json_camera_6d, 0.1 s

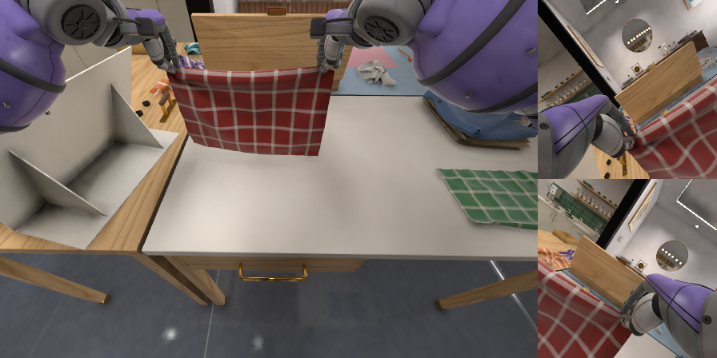R 116 -237 436, -2 29 96, -5 -96 29, 0, tips 16 44 122, 22 57 125, 4 54 124, -12 52 122. L -204 -236 436, 2 30 95, -5 95 -29, 0, tips 15 -43 122, 21 -56 125, 4 -55 123, -12 -52 122. Base. Head 0 50. Camera 1249, 0 -64 -77
{"right": {"position": [0.116, -0.237, 0.436], "rotation": [-0.999, 0.038, -0.036, -0.047, -0.956, 0.290], "gripper": 0.000, "thumb": [0.016, 0.044, 0.122], "index": [0.022, 0.057, 0.125], "middle": [0.004, 0.054, 0.124], "ring": [-0.012, 0.052, 0.122]}, "left": {"position": [-0.204, -0.236, 0.436], "rotation": [0.999, 0.042, -0.034, -0.050, 0.954, -0.295], "gripper": 0.000, "thumb": [0.015, -0.043, 0.122], "index": [0.021, -0.056, 0.125], "middle": [0.004, -0.055, 0.123], "ring": [-0.012, -0.052, 0.122]}, "base": [0.000, 0.000, 0.000], "head": [-0.002, 0.872]}

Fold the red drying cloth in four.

{"right": {"position": [0.116, -0.263, 0.440], "rotation": [-0.999, 0.038, -0.036, -0.047, -0.953, 0.298], "gripper": 0.000, "thumb": [0.017, 0.053, 0.118], "index": [0.021, 0.048, 0.122], "middle": [0.004, 0.052, 0.123], "ring": [-0.012, 0.052, 0.122]}, "left": {"position": [-0.204, -0.263, 0.440], "rotation": [0.999, 0.041, -0.034, -0.050, 0.952, -0.303], "gripper": 0.000, "thumb": [0.017, -0.052, 0.118], "index": [0.021, -0.048, 0.122], "middle": [0.004, -0.054, 0.123], "ring": [-0.012, -0.053, 0.122]}, "base": [0.000, 0.000, 0.000], "head": [0.000, 0.869]}
